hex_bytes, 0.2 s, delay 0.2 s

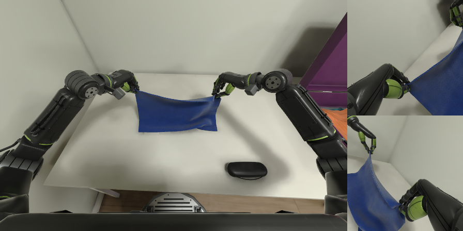R 185 396 438, -35 92 16, -55 -34 76, 0, tips 16 31 124, 22 47 125, 5 45 125, -12 47 122, -28 49 109. L -172 385 444, 17 93 32, -40 36 -84, 0, tips 16 -42 125, 22 -57 127, 4 -43 124, -12 -47 122, -28 -49 109. Base. Head 0 52. Camera 585, 0 79 62, 100 0 0

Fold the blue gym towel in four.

7638578CE80F8167E5FFF8008008008008008008008008008008008008008008007A979B8EC800800800FFF800800800800800800800800800800800800800800800800800800800800
